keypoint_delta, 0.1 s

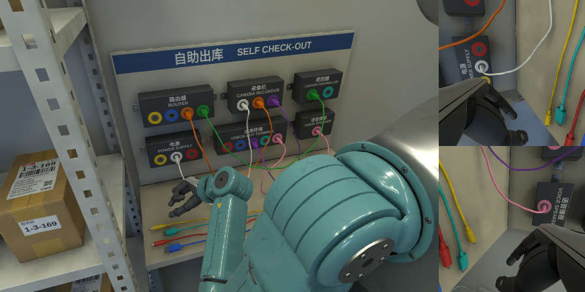R 450 532 700, 71 64 29, -39 1 92, 12, tips 16 28 124, 15 66 125, 6 43 74. L -136 530 523, -74 65 -14, 18 -1 -98, 12, tips 16 -28 124, 15 -66 125, 7 -44 74. Base. Camera 625, -1 54 84, 100 2 0

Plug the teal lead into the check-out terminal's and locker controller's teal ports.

R500522505503500480505500490t500500500i500500500m500500500 L496525507504498488500498478t500501500i499500500m500500500
